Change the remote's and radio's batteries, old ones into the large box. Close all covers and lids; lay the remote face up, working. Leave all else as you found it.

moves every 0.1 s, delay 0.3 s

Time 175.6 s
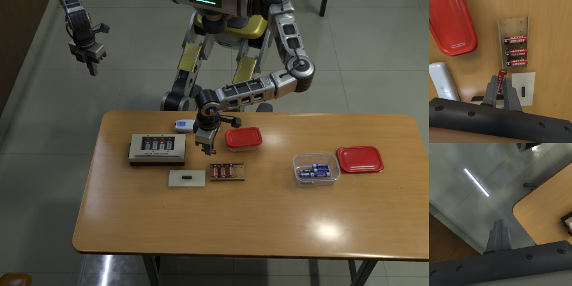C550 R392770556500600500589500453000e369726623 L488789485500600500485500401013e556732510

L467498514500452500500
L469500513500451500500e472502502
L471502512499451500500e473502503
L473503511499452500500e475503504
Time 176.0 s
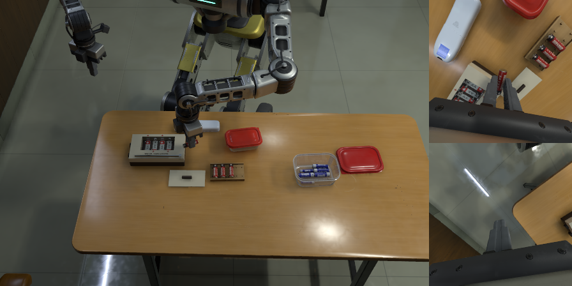C550 R392770556500600500589500453000e369726623 L473788492500600500555500417013e542734510

L476505511500454501500e478504504
L482505508500463501500e483505504
L488504504500474500500
L494502502500486500500
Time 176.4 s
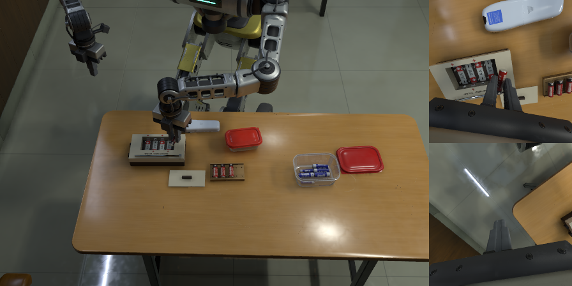C550 R392771556500600500589500453000e369726623 L462789496500600500594500466013e534734511

hold
hold
L500499500500500500500
hold
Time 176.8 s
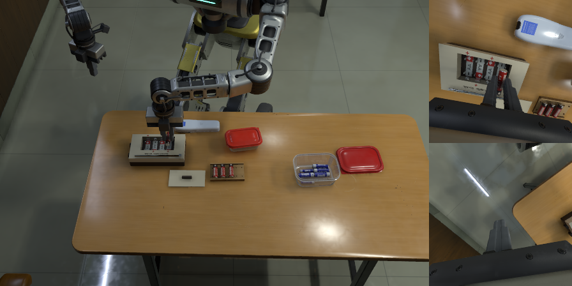C550 R392770556500600500589500453000e369726623 L458790498500600500600500499013e528736512

L500501500
L500506500
L500512501
L499516501
L499517500
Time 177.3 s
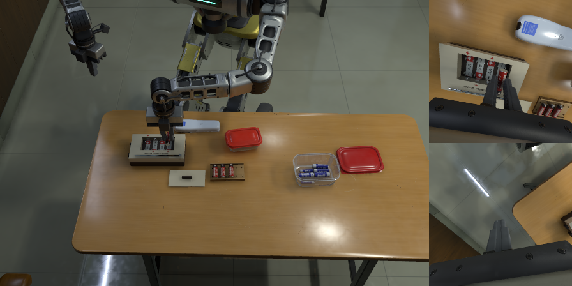C550 R392770556500600500589500453000e369726623 L458790498500600500600500499013e528736512

L500513500
L500507500500499500510
L500502500
hold
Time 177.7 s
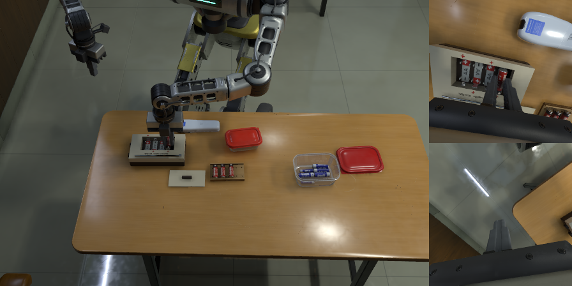C550 R392770556500600500589500453000e369726623 L457797498500600500600500498013e528739513

hold
hold
L501501500500500500492
hold
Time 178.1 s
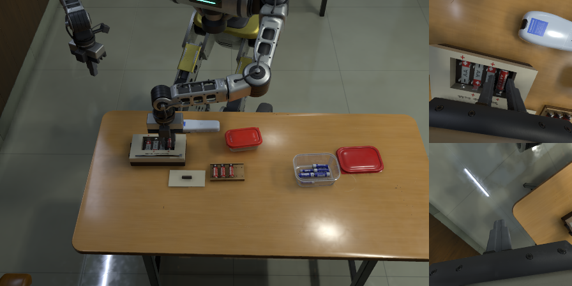C550 R392770556500600500589500453000e369726623 L457798498500600500600500499023e528740513

hold
hold
hold
L500494500
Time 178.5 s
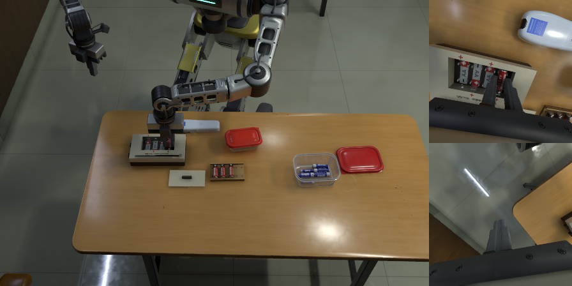C550 R392770556500600500589500453000e369726623 L458798498500600500600500499015e528740513

L501489499
L506484497
L514481494500500500503
L528484487
L541490481e539494493
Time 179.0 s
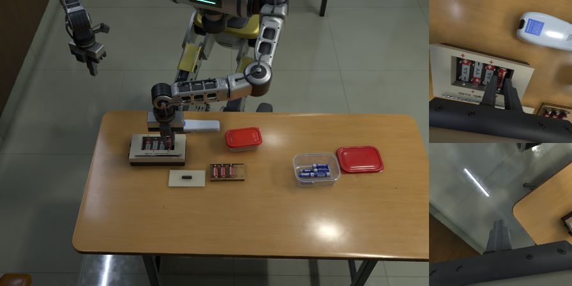C550 R392771556500600500589500453000e369726623 L459794497500600500600500499015e529739512

L548496478e544495495
L549499477e542496498
L549502477e540498501
L549504477500499500500e540499504
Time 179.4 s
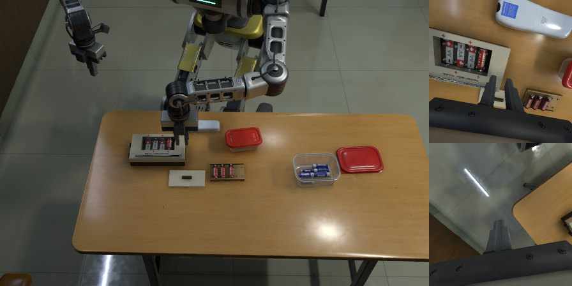C550 R392771556500600500589500453000e369726623 L472789491500600500600500499018e539736510

L549505477e536499505
L547504478
L538503483
L527502488
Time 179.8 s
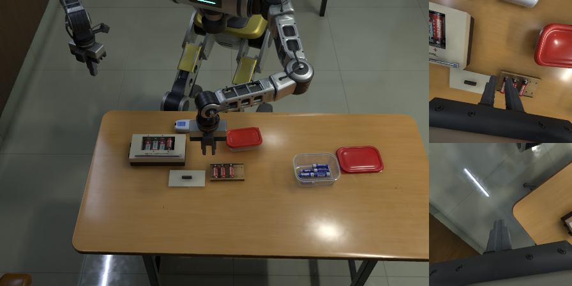C550 R392770556500600500589500453000e369726623 L494790481500600500600500500018e558735511

L514501493
L505500497
hold
hold
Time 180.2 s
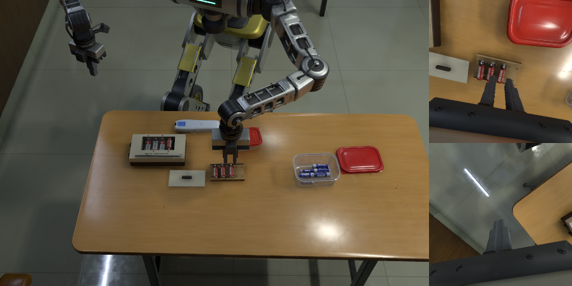C550 R392770556500600500588500453000e369726623 L509791475500600500600500500018e569735513

L499506500
L499512499
L500519499
L499521499500499500500
L500520500
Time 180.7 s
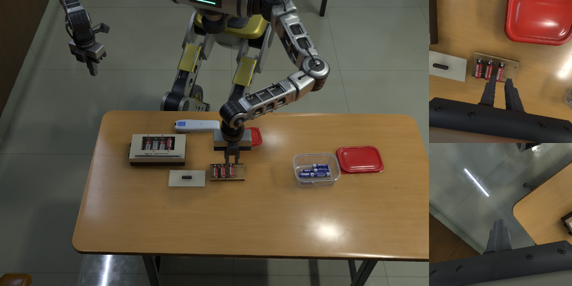C550 R392770556500600500589500453000e369726623 L509793474500600500600500500018e569736514

L500515500
L500510500
L499506500
L500503500
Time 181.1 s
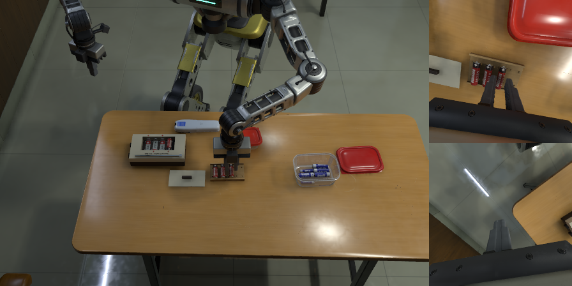C550 R392770556500600500589500453000e369726623 L509801474500600500600500501018e568740514

hold
hold
L500500500500500500482
hold
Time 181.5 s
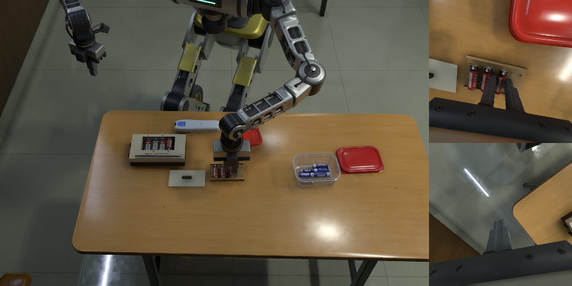C550 R392770556500600500589500453000e369726623 L509804474500600500600500501018e568740514

hold
hold
hold
hold
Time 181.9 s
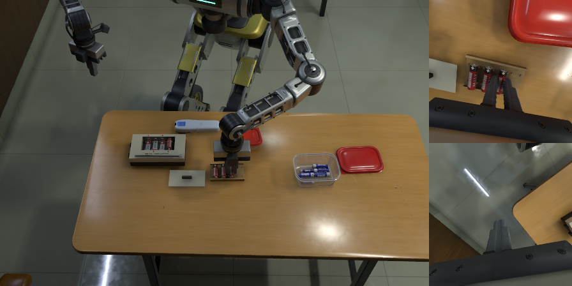C550 R392770556500600500589500453000e369726623 L509804474500600500600500501013e568740514

L500495500
L499489500
L495483502
L489479505e495490496
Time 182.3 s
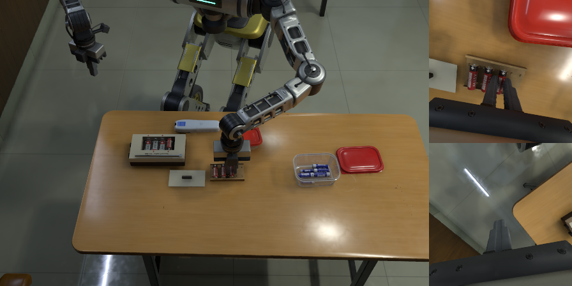C550 R392770556500600500589500453000e369726623 L509804474500600500600500501013e568740514

L476479510e486491494
L464482515e477494493
L457486518500501499500e469496493
L455488519e465497494
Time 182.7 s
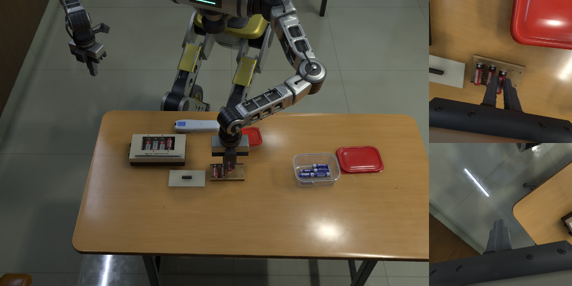C550 R392770556500600500589500453000e369726623 L505796475500600500600500501013e566737513

L453491520e463498496
L453492520e462498498
L453494520e459498500
L453497520500501501500
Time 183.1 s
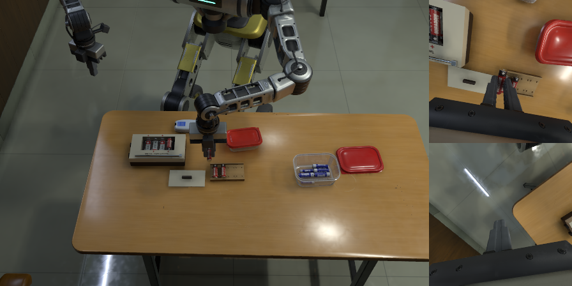C550 R392770556500600500589500453000e369726623 L489790482501600500600499500013e555735510

L453500520
L455503519
L464505515
L476506510
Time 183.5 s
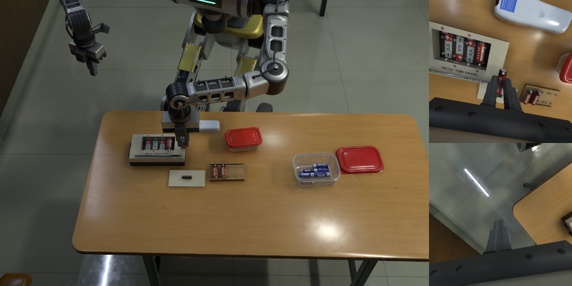C550 R392771556500600500589500453000e369726623 L468788491501600500600499500013e537735510

L488504505
hold
hold
hold
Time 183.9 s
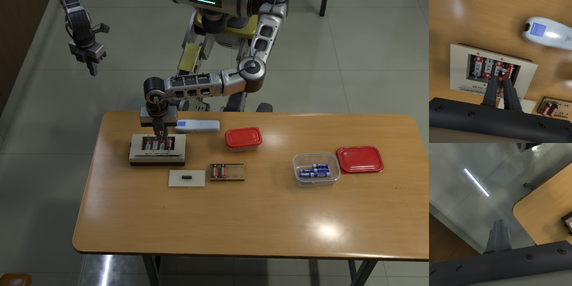C550 R392770556500600500589500453000e369726623 L452790498500600500600500499013e522736514

L500506500
L501512500
L501516499500501500500
L500516499
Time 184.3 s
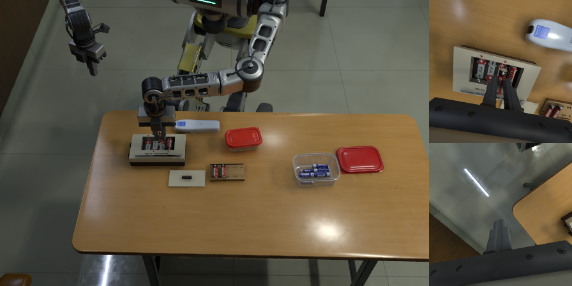C550 R392770556500600500589500453000e369726623 L451790498500600500600500499013e522736514

L500512500
L500507500500500500510
hold
L500501500
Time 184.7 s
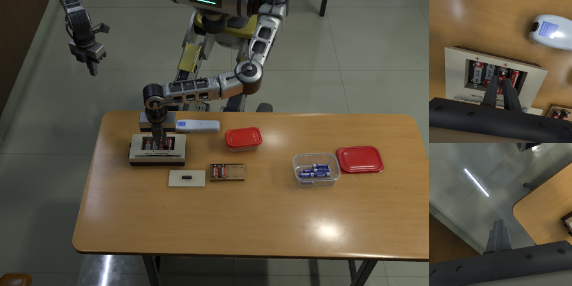C550 R392770556500600500589500453000e369726623 L452797498500600500600500498013e522739515

hold
hold
L501501500500500500492
hold
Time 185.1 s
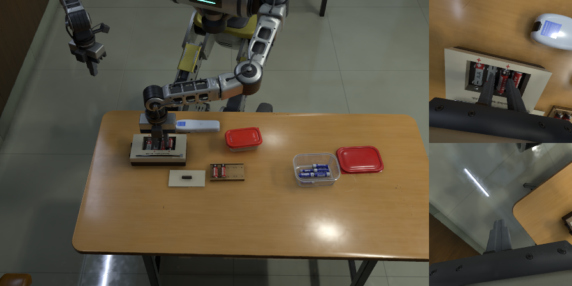C550 R392770556500600500589500453000e369726623 L451798498500600500600500498023e521740515

hold
hold
hold
hold
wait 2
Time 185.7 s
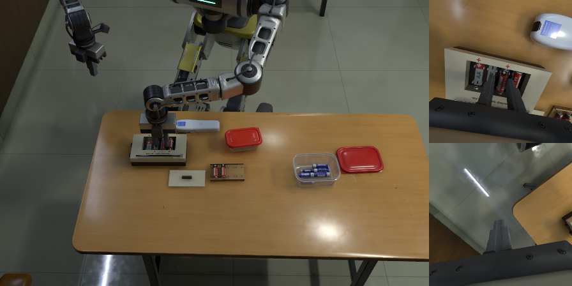C550 R392770556500600500589500453000e369726623 L452798498500600500600500498018e522740515

L500496500
L501490500e500492497
L506483497
L514481493500500500503
L528485486
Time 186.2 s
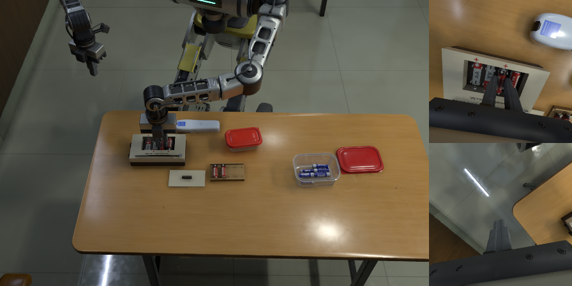C550 R392771556500600500589500453000e369726623 L452798498500600500600500498015e522740515

L540490481
L547496478
L548500478500499500500e541497494
L548502478
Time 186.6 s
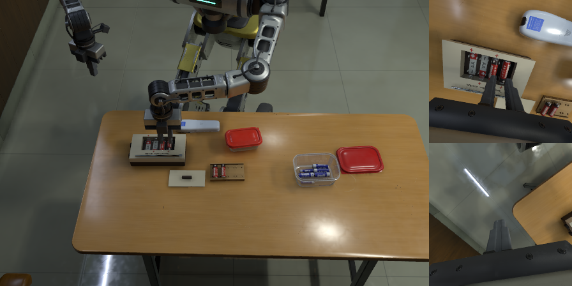C550 R392770556500600500589500453000e369726623 L461790493500600500600500499018e533736511

L548503477
L549505477
L547504479501499499500
L537502483
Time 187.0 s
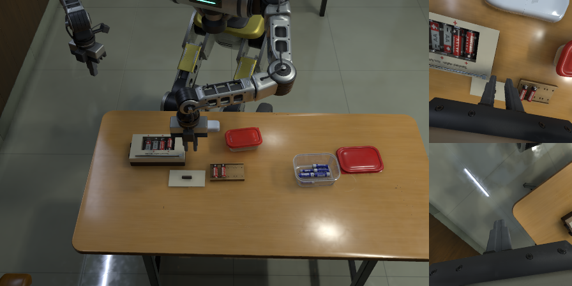C550 R392770556500600500589500453000e369726623 L479790485500600499600500499018e547735510

L526502488
L514502493
hold
hold
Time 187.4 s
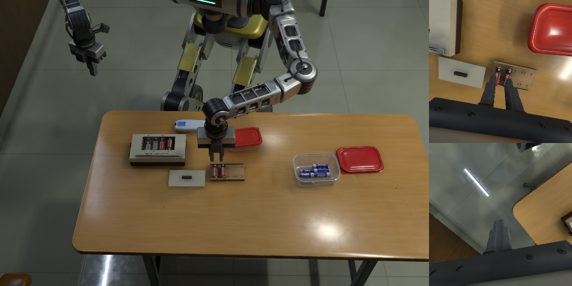C550 R392770556500600500589500453000e369726623 L500791476500600500600500500018e563736512

hold
L500505500
L500511499499500500500
L500518498
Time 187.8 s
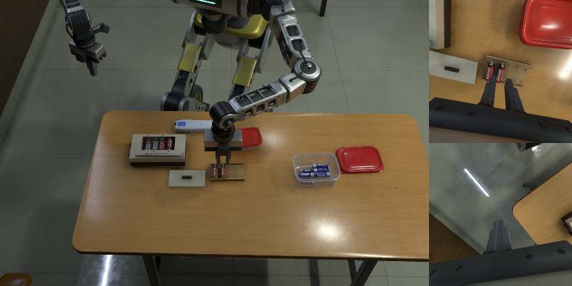C550 R392770556500600500588500453000e369726623 L502792474500600500600500500018e564736512

L499521498e498505501
L500520499
L500515500
L500510500
